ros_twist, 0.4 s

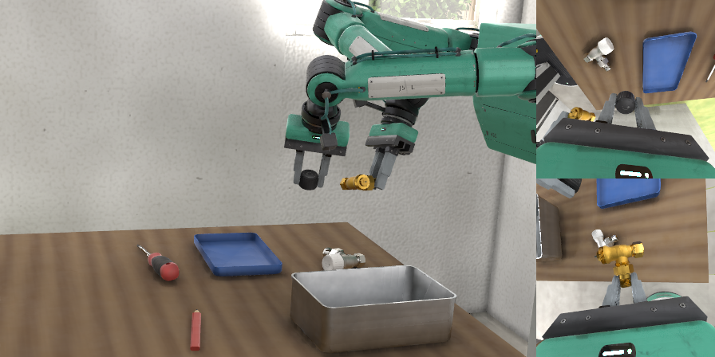R 565 116 138, 40 21 -89, 2 -98 -22, 20. L 750 177 172, -9 -37 -92, 90 -42 8, 33. Camera 1487 1618 558, -40 -88 -24, -91 40 6

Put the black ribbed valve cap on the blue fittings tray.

right_twist: {linear: {x: -0.005, y: -0.025, z: 0.005}, angular: {x: -0.48, y: 0.08, z: 0.22}}
right_gripper: {position: 0.000}
left_twist: {linear: {x: 0.138, y: -0.023, z: -0.132}, angular: {x: 0.39, y: -0.54, z: -1.37}}
left_gripper: {position: 0.024}
